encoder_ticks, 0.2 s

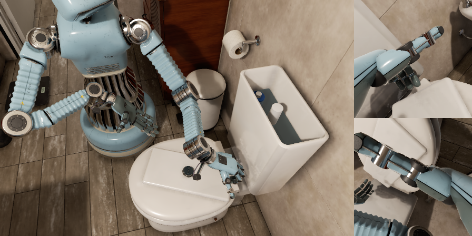R joints 85 42 -95 141 -10 -57 -103, 420 164 217, 38 85 38, 15 34 -93, 108, tips 123 34 39, 30 204 87, 4 217 92, -19 206 87, -43 176 76. L joints 58 37 -6 74 -2 -98 77, 700 411 88, -5 -15 -99, -27 -95 16, 5, tips 112 -93 55, 25 -110 127, 7 -118 127, -11 -125 123, -30 -152 106. Torso joints 86. Camera 1095 115 1083, -59 14 -80, 23 97 1
3014,2528,970,3651,1933,1395,871,108,123,34,39,30,204,87,4,217,92,-19,206,87,-43,176,76,2709,2474,1985,2888,2020,938,2927,5,112,-93,55,25,-110,127,7,-118,127,-11,-125,123,-30,-152,106,86

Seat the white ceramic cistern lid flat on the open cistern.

3014,2528,970,3650,1933,1396,872,108,123,33,39,30,204,87,4,218,92,-19,206,87,-43,176,76,2752,2442,1974,2788,1986,958,2982,5,112,-93,55,25,-111,128,7,-118,128,-11,-125,123,-28,-154,104,86
